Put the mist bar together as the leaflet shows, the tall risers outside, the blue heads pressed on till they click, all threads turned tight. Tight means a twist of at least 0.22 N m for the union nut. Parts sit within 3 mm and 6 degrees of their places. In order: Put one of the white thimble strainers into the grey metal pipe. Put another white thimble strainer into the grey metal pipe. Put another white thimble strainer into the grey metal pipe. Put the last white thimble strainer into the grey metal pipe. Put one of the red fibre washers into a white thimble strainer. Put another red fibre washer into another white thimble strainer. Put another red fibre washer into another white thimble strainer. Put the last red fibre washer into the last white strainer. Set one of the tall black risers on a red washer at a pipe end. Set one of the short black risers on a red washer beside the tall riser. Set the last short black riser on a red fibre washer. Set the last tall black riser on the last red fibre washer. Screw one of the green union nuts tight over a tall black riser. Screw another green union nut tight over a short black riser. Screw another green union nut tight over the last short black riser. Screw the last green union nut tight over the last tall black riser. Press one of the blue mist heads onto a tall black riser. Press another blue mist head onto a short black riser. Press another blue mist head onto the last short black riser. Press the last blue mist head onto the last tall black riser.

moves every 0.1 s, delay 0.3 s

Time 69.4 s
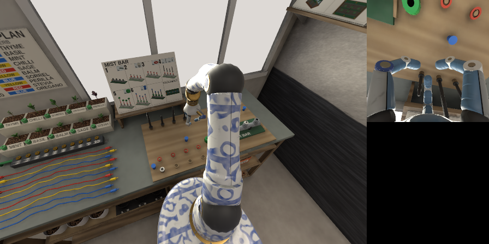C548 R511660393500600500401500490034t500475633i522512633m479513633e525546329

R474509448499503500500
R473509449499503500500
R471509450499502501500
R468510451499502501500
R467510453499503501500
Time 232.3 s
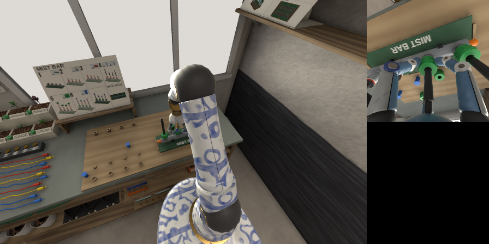C548 R493663384499600500424500565033t500476646i522512646m479512646e504546324

R500500500500482500500t500499500i502501500m499501500
R501500500500461500500t500498500i503502500m499501500
R500500501500448500500t500497500i503502500m498502500
R500500501500442500500t500497499m498502499
R501500500500441500500t500498500m499501500
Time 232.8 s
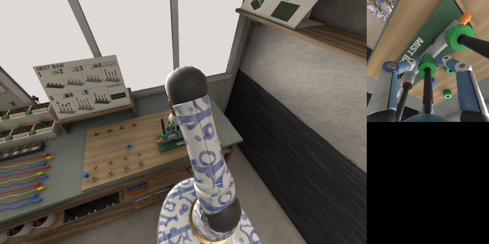C548 R492663384499600500437500578038t500473647i524512646m476513646e505546324

R501500500500442500500i501501500m499501500
R500500500500442500500i501501500
R500500500500442500500t500499500e510501504
R500500500500442500500i500501500m499500500
R499500500500441500500
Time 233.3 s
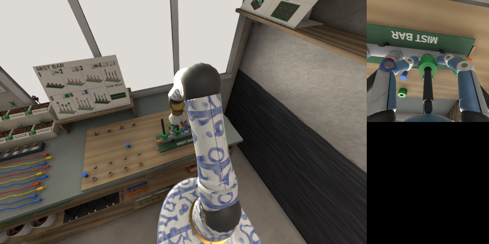C548 R493663384499600499404499474044t500470647i526514646m474515646e513546327

R500500500500441500500
R500499500500442500500
R500499500501444500500t500502500i498499500m502499500
R500500500501454500500t500508500i496498500m504498500
R500500499500466500500t500505500
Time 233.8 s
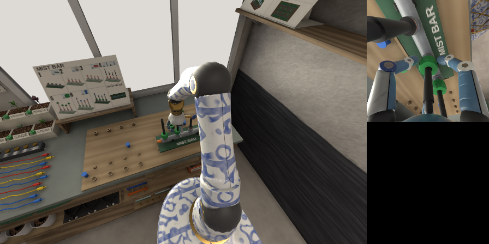C548 R492663384500600498466499406045t500469646i526515646m473515646e520547330

R500500499500481500500t500505500i496498500m504498500
R500500500t500500501i496497500m504498500
Rt500499500i501500500m501500500
Rt500505498i494496498m505497498
R500500500500502500500t500511496i487492494m512493495
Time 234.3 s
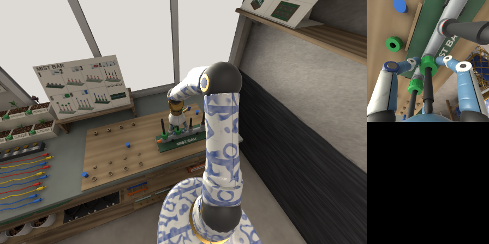C548 R492663384500600500529500404036t500475647i523514647m477513646e524547331

R500500500500512500500t500518492i478487488m521488489
R500500500500525500500t500521490i474485484m525485485
R500500500500540500500
R500499500500552500500
R500499500500558500500
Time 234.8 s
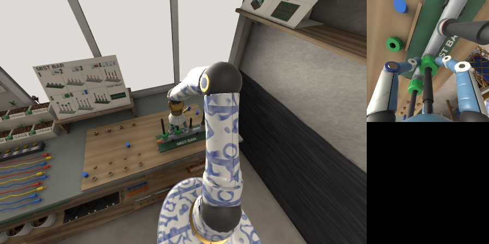C548 R492663384500600500517500401032t500477646i522512646m479512646e523547330

R500499500500558500500
R500499500500558501500
R500499500500559501500e483499494
R499499500500559500500
R499499500500558500500
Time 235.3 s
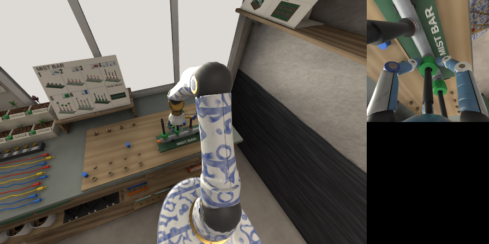C548 R493663384500600499429499429032t500477646i522512646m479512646e516546328

R499499500500558500500
R499499499500558501500
R499499499500559501500
R499499500500557500500t500515493i480490490m519490490
R498499500500547500500t500505498i493496497m507496497
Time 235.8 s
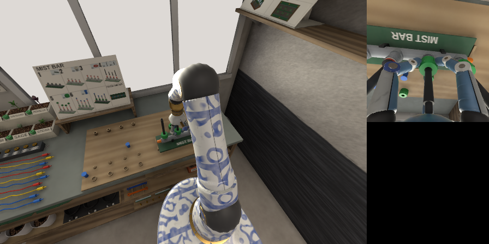C548 R493663384499600499404500528032t500477646i521512646m479511646e507546325

R498499500500532500500t500499500i501500500m500501500
R499499500500507500500t500499500m500501500
R499500500500483500500t500499500i502501500m499501500
R500500500500464500500t500499500i502501500m499501500
R501500500500452500500t500497500i503502500m498502500
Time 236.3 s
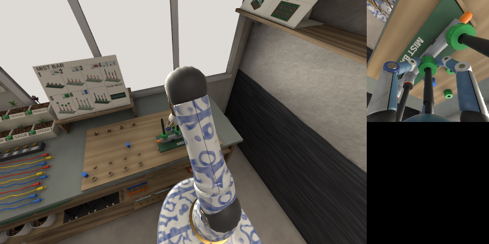C548 R492663384499600500453500588035t500474646i522513646m477512646e502546324

R500500501500447500500i502501500m498502499
R500500501500446500500t500498499m499501499
R501500500500446500500t500499500i501501500m499501500e511500504
R501500500500446500500t500499500
R500500500500446500500i501501501m499501501
